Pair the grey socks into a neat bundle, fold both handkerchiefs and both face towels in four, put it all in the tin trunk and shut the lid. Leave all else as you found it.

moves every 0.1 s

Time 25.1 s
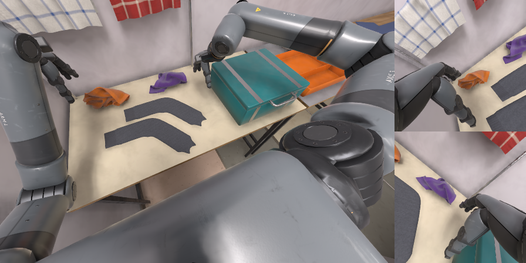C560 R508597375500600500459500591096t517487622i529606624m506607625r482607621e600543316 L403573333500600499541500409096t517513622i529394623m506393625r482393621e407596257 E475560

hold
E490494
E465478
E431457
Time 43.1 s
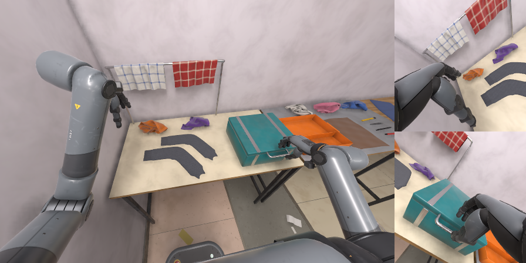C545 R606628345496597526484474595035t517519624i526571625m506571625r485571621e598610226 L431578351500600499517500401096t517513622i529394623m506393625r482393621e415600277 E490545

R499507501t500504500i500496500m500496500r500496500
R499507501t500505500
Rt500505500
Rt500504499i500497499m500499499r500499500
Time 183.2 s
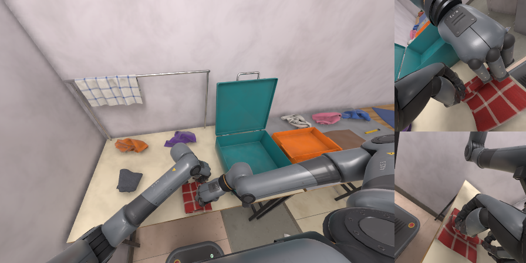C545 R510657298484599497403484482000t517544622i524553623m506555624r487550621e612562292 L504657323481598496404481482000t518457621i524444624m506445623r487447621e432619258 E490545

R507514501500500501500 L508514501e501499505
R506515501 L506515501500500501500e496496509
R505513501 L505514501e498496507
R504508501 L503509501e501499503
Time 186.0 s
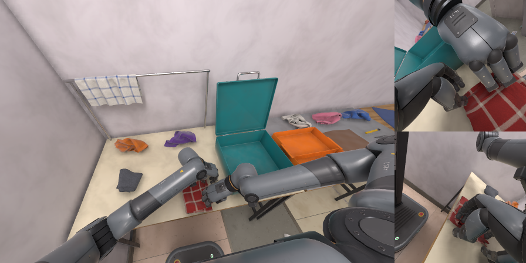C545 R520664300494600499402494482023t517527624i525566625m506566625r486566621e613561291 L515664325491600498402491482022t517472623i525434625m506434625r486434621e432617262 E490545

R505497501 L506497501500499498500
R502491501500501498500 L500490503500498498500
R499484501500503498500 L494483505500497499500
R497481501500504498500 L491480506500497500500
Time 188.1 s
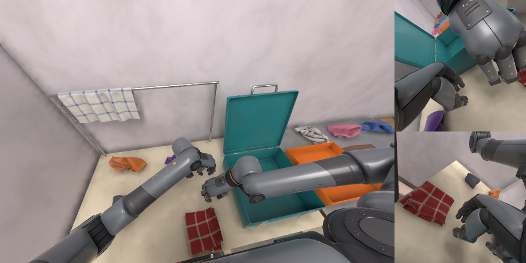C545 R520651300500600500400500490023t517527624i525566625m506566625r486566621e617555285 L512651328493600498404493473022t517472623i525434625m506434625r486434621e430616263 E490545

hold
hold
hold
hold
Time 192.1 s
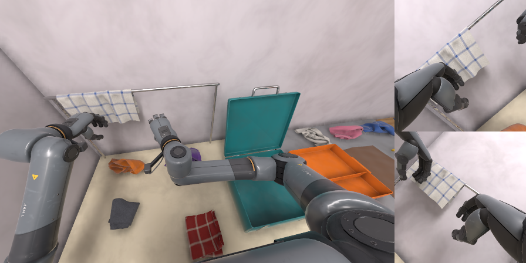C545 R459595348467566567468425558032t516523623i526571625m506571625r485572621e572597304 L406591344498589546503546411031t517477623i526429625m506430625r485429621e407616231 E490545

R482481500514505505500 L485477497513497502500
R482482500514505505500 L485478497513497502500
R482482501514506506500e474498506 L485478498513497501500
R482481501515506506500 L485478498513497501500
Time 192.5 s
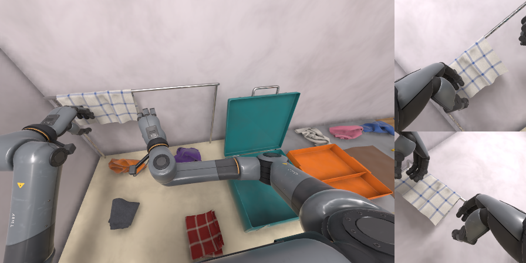C545 R451586349469548582479412543032t516523623i526571625m506571625r485572621e560598306 L400581343494578562505562422032t517477623i526429625m506430625r485429621e410618229 E490545

R482481501514505505500 L484478498513497502500
R481482501514505505500 L484478497514497502500
R481481501514505505500 L485478497514497501500
R482481501514505505500 L484478498513497501500
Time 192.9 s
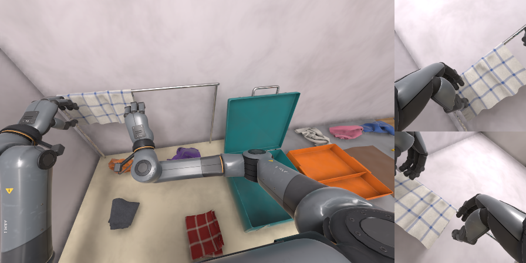C545 R443577350473527593489404525032t516523623i526571625m506571625r485572621e548596308 L393571343490564576507577436032t517477623i526429625m506430625r485429621e412619227 E490545

R482481502514505505500 L484478498513498501500
R482482502514505506500 L485478498513498501500
R481482502514505506500 L485478498513497501500
R482483502513505505500 L486480499512497501500
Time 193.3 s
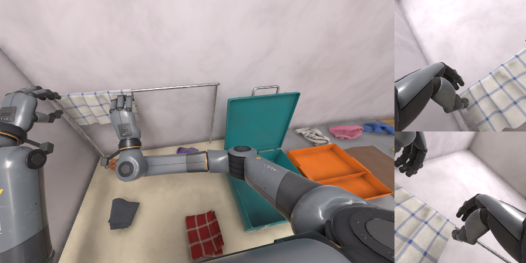C545 R436568351479504598498400504032t516523623i526571625m506571625r485572621e536592308 L386561342486548586508587452032t517477623i526429625m506430625r485429621e414620229 E490545

R489489504509503503500 L490489502508498501500
R496495506 L496498505
R500499508 L500502507
R500499508 L501503508
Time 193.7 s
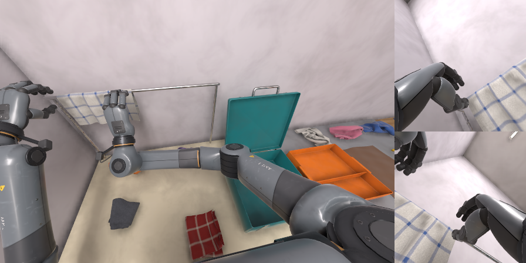C545 R433565353482496598501400496032t516523623i526571625m506571625r485572621e531589308 L383558344484542589508591459032t517477623i526429625m506430625r485429621e415620231 E490545

R499500508 L500503507
R498500507 L498503506
hold
L500501501
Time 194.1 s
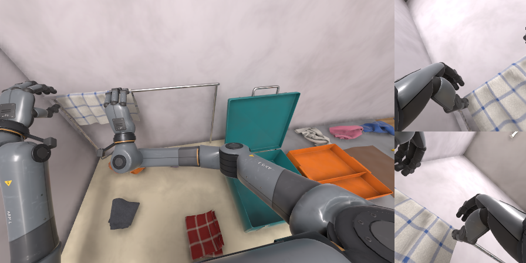C545 R432565356482496598501400496032t516523623i526571625m506571625r485572621e530588308 L383559347484542589508591458032t517477623i526429625m506430625r485429621e415620232 E490545

hold
hold
R501499506e500495503 L500501505
R500499511 L500503510
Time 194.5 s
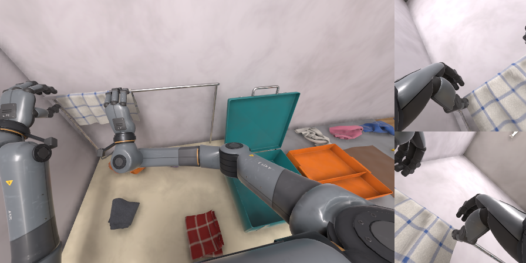C545 R432565356482496598501400496032t516523623i526571625m506571625r485572621e530588309 L383560348484542589508591459032t517477623i526429625m506430625r485429621e415620233 E490545

R500499514 L501505513
R500499513 L501506512
R500498513 L501504511
R500498512t500501500r500499500 L501503510t500499500i500501500r500501500
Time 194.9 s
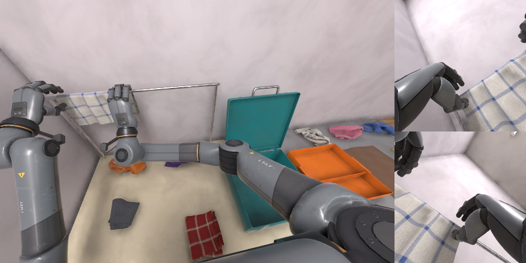C545 R432564361482496598501400496032t516523623i526571625m506571625r485572621e530586309 L383562352484542589508591458032t517477623i526429625m506430625r485429621e416620236 E490545

R500499509i500499500 L500503509
R500499507i500500501r500498500 L499503507m500501500
R499499506t501504500i500498500m500498500r501494500 L499503505
R499500505t500501500r500499500 L499503504r500501500
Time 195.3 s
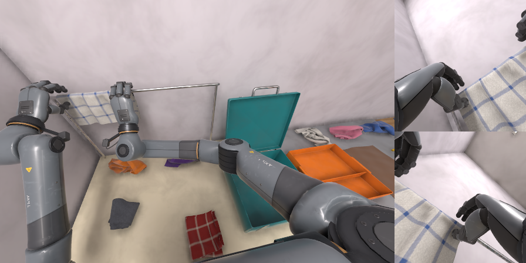C545 R432564365482496598501400496031t517524623i526571625m506571625r485570621e529585310 L383563356484542589508591459030t517476623i526430625m506430625r485430621e416620239 E490545

R499500505t500503499i500496499r500495500 L499502505t500496499i500503499m500502499
R499500505t500499500i500499500r500501500 L499502505t500498500i500502500m500502500r500502500
R499500506499501500500t500503500i500498500m500499500r500496500 L499502505t500498500m500501500r501506500
R499500505t500499501i500501500r500502500 L499502505t500495500i500502500m500502500
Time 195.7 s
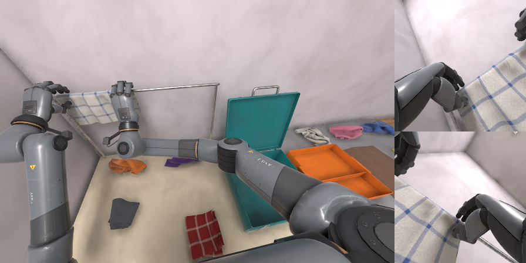C545 R431564368482496598501400496026t517526623i525568625m506569625r486567621e528585310 L382564358484542589508591458026t517474623i525432624m506432625r485432621e416620240 E490545

R499499503500500500500 Lt500500501i500500501m500500499r500499500
Ri500501500 Lt500502500i500499500m500499500
Lt500503500i500499500m500499500
Rt500502500i500498500m500498500r500498500 Lt500499500i500502500m500502501r500501500
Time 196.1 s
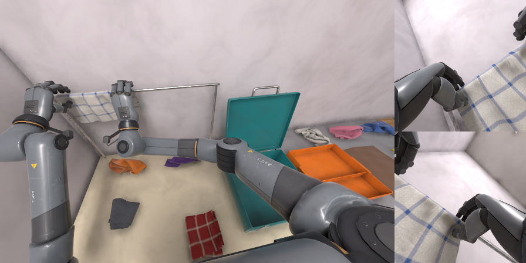C545 R431564369483497598501400497027t517525624i525568625m506568625r486568621e528584310 L382565359484542589508591459026t517474623i525432625m506432624r486432621e416620240 E490545

Rt500505499i500499500m500499500r500495500 Lt500496500i500503500m500501500r501506500
Rt501508498i500497499m500498499r500495500 Lt500498500i500502500m500502500r500502500
Rt500501500i500499500m500499500r500501500
Rt500500501i500498500m500497500r500501500 Lt500499500i500502500m500503500r500501500
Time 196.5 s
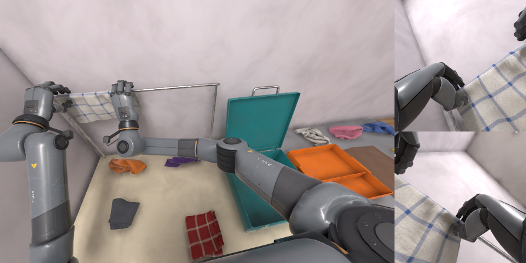C545 R431564369483497598501400497019t517531623i525566624m506566624r486564621e528584310 L382565359484542589508591458021t517472624i525434625m506434625r486435621e417620240 E490545

Rt500499500i500501500m500500501r500498500 Lt500497499i500503499m500501499r500505500
Rt500506499i500497500m500498500r500495500 Lt501493499i500504499m500501500
Rt500501500i500501500m500499500r500498500 Lt500499500i500501500r500501500
Rt500503499i500499500r500498500 Lt500498500i500502500m500501500r500503500
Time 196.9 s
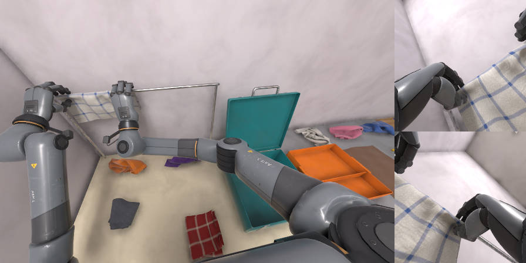C545 R431564369483497598501400497017t517532623i525565624m506565625r486562621e528584310 L382564359484542589508591459015t517468623i525437624m506435624r486438621e416620240 E490545

Rt500498500i500499500r500502500 Lt500497499i500503499m500502499
Rt500500501m500497500r500501500 Lm500503499r500504500
Rt500499500i500501500m500499500r500498500 Lt500497499m500502500r500502499
Rt500505499i500499500m500498500r500496500 Lr500503499
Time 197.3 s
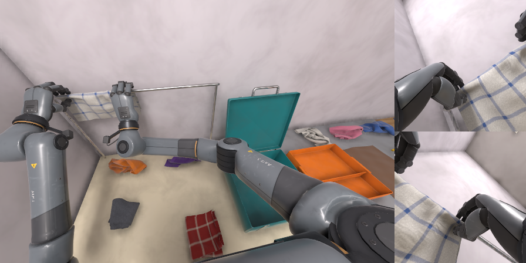C545 R431564369483497598501400497016t517531624i525564624m506562625r486562621e528584310 L382564359484542589507591459012t517466622i525438624m506438624r486439622e416620240 E490545

Rt500501500m500499500r500499500
Rt500504500r500498500 Lr500502499
Rt501506498i500498499m500498499
Rt500502500i500497500m500498500r500499500 Li500503500
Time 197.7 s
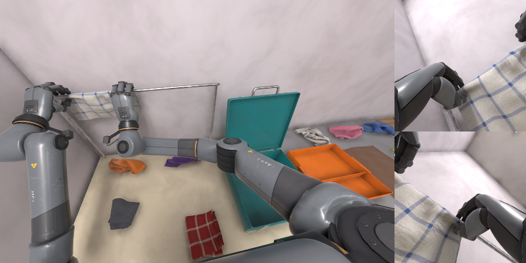C545 R431564369483497598501400497013t517533623i525563624m506561624r486559621e528584310 L382564359484542589507591459012t517466622i525438624m506438624r486439621e416620240 E490545

Rt500499500r500501500
Ri500498501
Rt500503499i500501500m500499500r500497500 Lt500497500m500501500
Rt501507498i500499499m500499499
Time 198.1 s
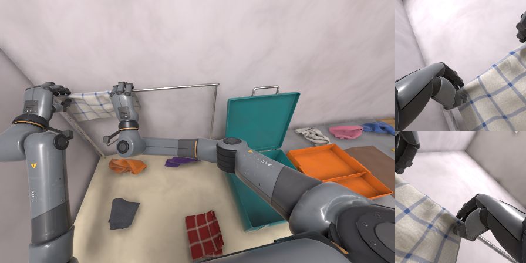C545 R431564369483497598501400497012t517532623i525561625m506560625r486559621e528584310 L382564359484542589507591459012t517466623i525438625m506438624r486439621e416620240 E490545

Rt500504500i500497500m500498500r500499500 Li500504499
R500500499t500503500i500498500m500499500r500497500 Lt500496499m500502499
Rt501506499i500497500m500499500
Rt501507498i500497499m500498499r500495500
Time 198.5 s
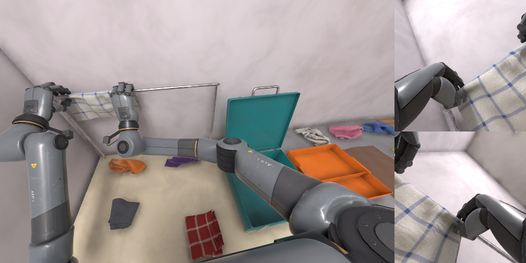C545 R431564369483497598501400497009t517533624i525558624m506558624r487557622e528584310 L382564359484542589507591459012t517466623i525438625m506438624r486439621e416620240 E490545

Rr500497499
Rr500496498
hold
Rr500497499
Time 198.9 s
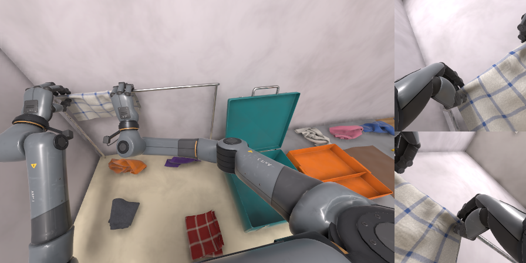C545 R431564369482497598501400497007t517534623i524557624m506557624r487556622e528584310 L382564359484542589507591459012t517466623i525438625m506438624r486439621e416620240 E490545

hold
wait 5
R500499498t501508498i500498500m500498500 Lt501495499i500505499m500503500
Rt501510497i500497499r500496498 L501500498t501493498i499506498m500503499
R501499497t501511497i500496499 Lt501492498
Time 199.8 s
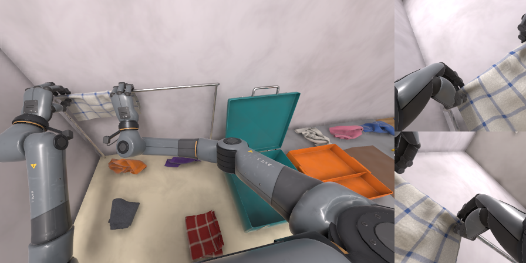C545 R431564369482497598501400497007t517533624i524557624m506557624r487556622e528584309 L382564359484542589507591459011t517466623i525439625m506438625r486439621e416620240 E490545

R501499496m500497499 L501499497i499507498m500504499
R501499495r500497499
R501499494t501511497 L501498496
L501498495t501492498
R501498493 L501498495
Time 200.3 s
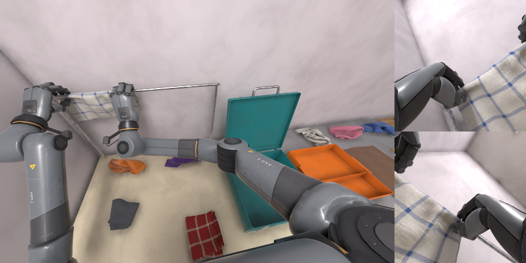C545 R431564368482497598501400497007t517534624i524557624m506557625r487557622e528584309 L382564358484542589508591458011t517466623i525438625m506438625r486439621e417620239 E490545

R502498492i500495499r500496498 L501498494
Rt501512497 L502497494t501491497i499508498m500505498e504502500
R502498491 L502497493
R502498491m500496499 L502497493
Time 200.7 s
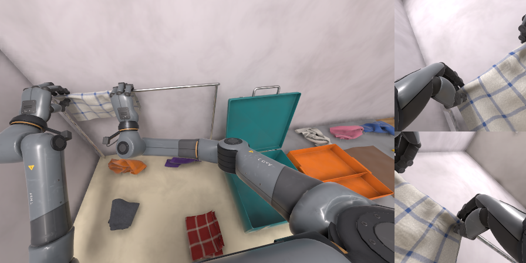C545 R432564368482497598500400497008t517534624i524557625m506558625r487557622e529585309 L383564357484542589508591458011t517465623i525438625m506438625r486439621e417620239 E490545

R502498490t501513496i499494498m500495498 L501497493
L501497494t501492498
R501498490i499493498 L501498495
L501499496t500498500i500504499m500501500
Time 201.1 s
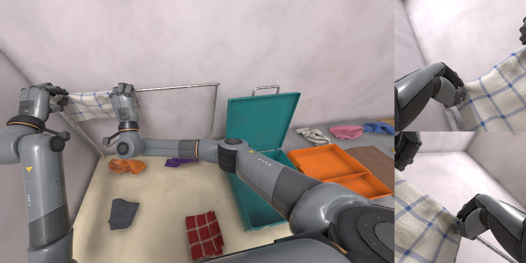C545 R432564367483497598501400497010t516531624i524558625m506558626r487557622e529585309 L383563356484542589508591458003t517461622i525442624m506441624r486441621e417620239 E490545

R501499491r500497499 L501499497t500498500i500504499m500501500
R500499492 L501499497t500498499i500504499m500502500
R500499494 L501498497t501496499i500505499
R501498497t502514496i500494497 L500498497t501495498m500502499
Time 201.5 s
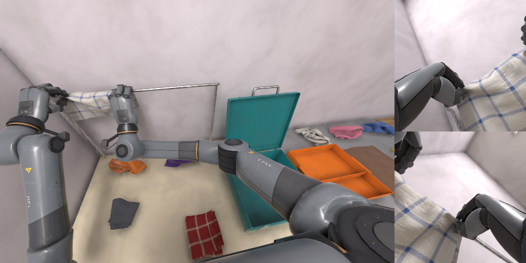C545 R432564365482497598501400497005t516534624i524555625m506556624r487554621e529586309 L383563356484542589508591458000t517460622i524444624m506442624r486441621e417621239 E490545

R501499500t501506499i500500499m500499500 L500499499i500504499
R501500501t501505499i500499500 L501500500m500502500
R501500500t501506499i500498500r500499500 L501499499
Rt501507498i500497499m500498499 L501498498
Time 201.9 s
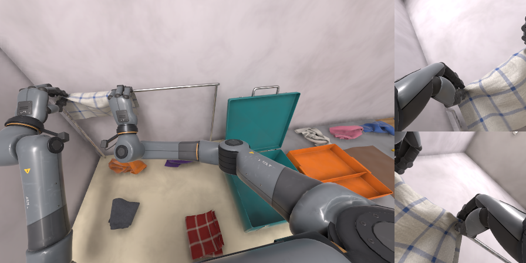C545 R432564364482497598501400497000t516540623i524554624m506555624r487554621e529586309 L383563355484542589508591458000t517460622i524445624m506444624r486441621e417621238 E490545

R501499499t501508497i500496498m500497499 L500498498
R501499499r500499500 L500499498
R501500499 L501499498
R501500498 L501499498
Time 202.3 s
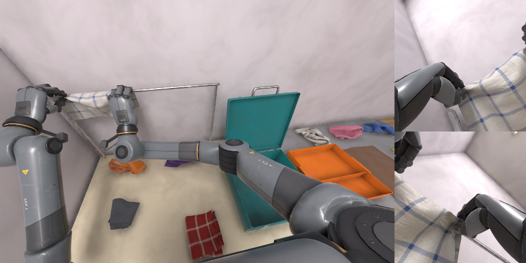C545 R432563363482497598501400497000t516540622i524554624m506554624r487553621e530586309 L383562354484542589508591458000t517460622i524445624m506444624r486441621e417621238 E490545

Rr500499500
hold
hold
Rr500499500
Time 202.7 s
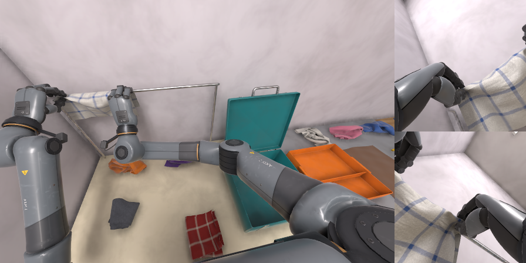C545 R432563363483497598501400497000t516540622i524554624m506554624r487552621e530586310 L383562354484542589508591459000t517460622i524445624m506444624r486441621e417621238 E490545

hold
R500500500
Rr500499500
hold
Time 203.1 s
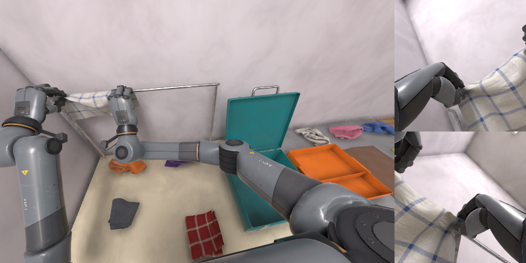C545 R432563363483497598501400497000t516540622i524554624m506554624r487551621e530586309 L383562354484542589508591459000t517460622i524445624m506444624r486441621e417621238 E490545

hold
R502490499495500499500r500499499 L501491499498500500500
R504479498490500498500t502509497i500494498m500497499 L502482499496500499500t501493498i500505498m500502499r500501500
R505475497488500497500t502510497e507496505 L503477498495500499500
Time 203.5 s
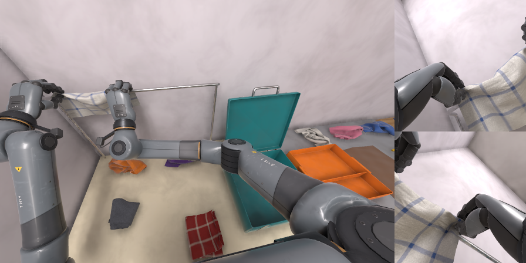C545 R433559363483504598499400504000t516541622i524554624m506554624r487550620e531586310 L383559353484545588508589456000t517460622i524445624m506444624r486441621e415619240 E490545

R505475497488500498500e504495504 L504477498494500499500t501492498
R504475498488500498500 L503477498494500499500i500506498r500501500
R504476498488500498500 L503478499495500499500
R509475498488500498500 L508477499495500499500m500502499
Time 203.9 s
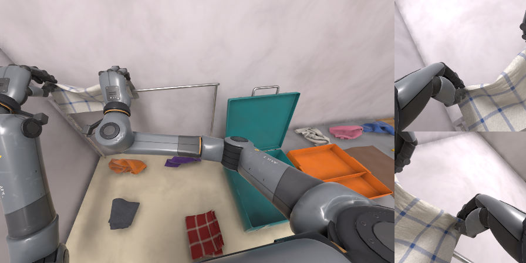C545 R435548362483525595495403524000t517541623i524555624m506554624r487550620e532584311 L385548353485553583510585448000t517459622i524444624m506444624r486442621e409614247 E490545

R514474499488500498500 L513476499495500499500t501492497r500501500
R518474500488500498500e503489507 L516475499496500500500
R518474500488500498500e505481511 L517475499496500500500
R517474499488500498500e504478511 L516475499495500499500r500501500
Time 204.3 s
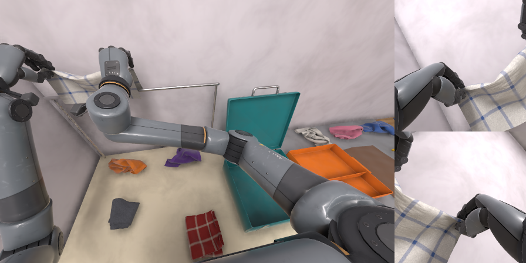C545 R442538362484542589492409542000t517541623i524555624m506554624r487550620e533580314 L392538352485559580510581442000t517459622i524444624m506445624r487443621e404608255 E490545

R516476499489500498500e502484507 L516477499495500499500
R522486498491501498500e507495504 L521487499
R529498498494501499500e515506502 L528499498498500500500r500501500
R532504499495500499500e520511501 L532504498498500499500
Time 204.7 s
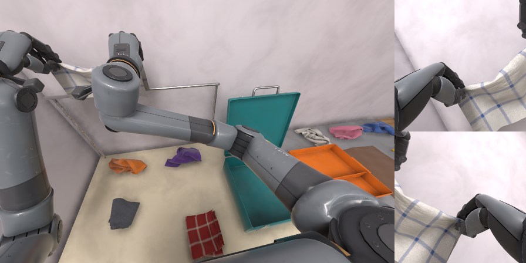C545 R453534361485553583491415552000t517541623i524555624m506554624r487550620e537577316 L402534351486563577511578438000t517459622i524444624m506445624r487444621e403603261 E490545

R533504499495500499500e521511500 L533504499498500499500
R532505498496501499500e520510499 L532505499498500500500r500501500
R531505498496501499500e520510498 L530505498498500500500
R530504498495500499500e520510498 L530505497498501500500
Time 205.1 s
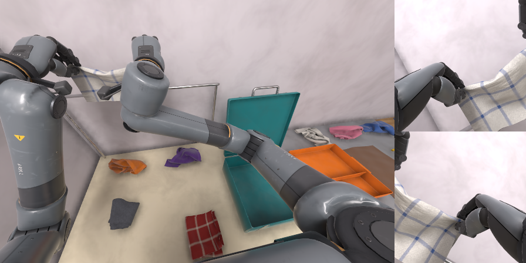C545 R464536360486558580490419557000t517541623i524555624m506554624r487550620e546582315 L413536351486564575512577437000t517459622i524444624m506445624r487445621e405604264 E490545

R531504498495500499500 L531505498498501499500r500501500
R532505498495500499500 L532505498498500499500
R531506499495501499500 L530506499497500500500
R525516499494501499500 L524517499496500500500r500501500
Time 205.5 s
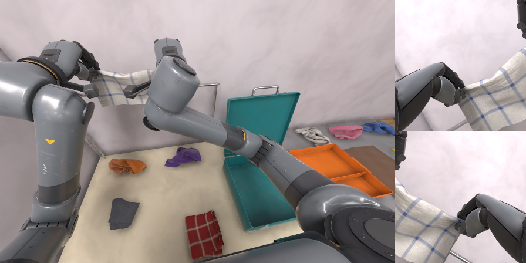C545 R479539359487565575489424564000t517541622i524555624m506554624r487550620e554587314 L428539350486567573512574434000t517459622i524444624m506445624r487446621e408604267 E490545

R517527499493500499500 L517528499494500499500
R514533500492500498500e518517489 L513534500492500498500
R514534500492500498500e518515488 L513534500492501498500r500501500
R515534500491500499500e516516487 L514534501493501498500
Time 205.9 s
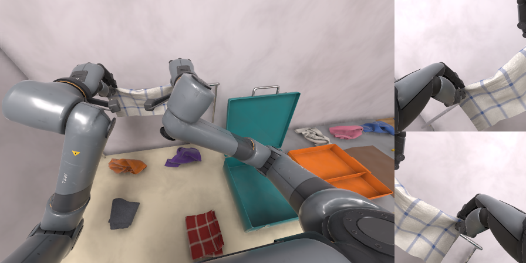C545 R486553359488573567487432572000t517541622i524555624m506554624r487550620e562594309 L434554349489575565513566426000t517459622i524444624m506445624r487447621e411608263 E490545

R515534500491500499500e515516485 L515534500493500499500
R515534500492501498500e515515485 L514534500492500499500r500501500
R514534500492501498500e516514484 L514534500492500499500
R514534500491500498500 L514534500492500498500
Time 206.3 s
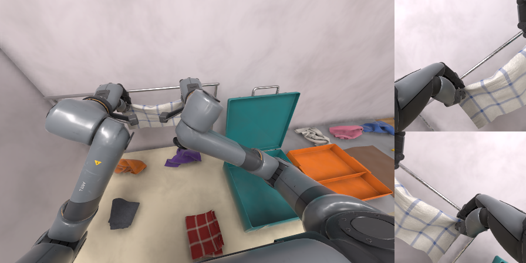C545 R492569358490581557486442580000t517541622i524555624m506554624r487550620e568601302 L441569349490582556514557419000t517459622i524444624m506445624r487448621e413612258 E490545

R514533500491500498500 L513534500492500498500r500501500
R511535498491500498500 L511535498492500499500
R508537495492500499500 L508537495492500499500
R506539493492500499500 L505539494492500498500r500501500
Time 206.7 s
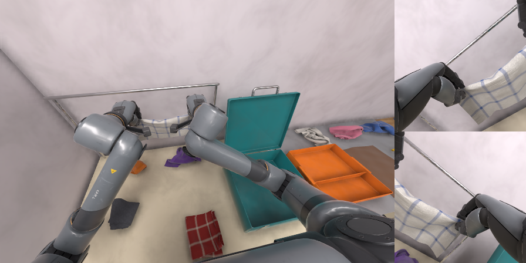C545 R497585356492588546485453587000t517541622i524555624m506554624r487550620e574607294 L445585347491588546516547413000t517459622i524444624m506445624r487449621e416616252 E490545

R506539493492500498500e513509483 L505539494492500498500
R506538494492500498500e512507484 L506538494492500499500
R506538495491500499500e511508483 L506538494491500499500r500501500
R506539495491500499500e509508483 L506539494491500498500
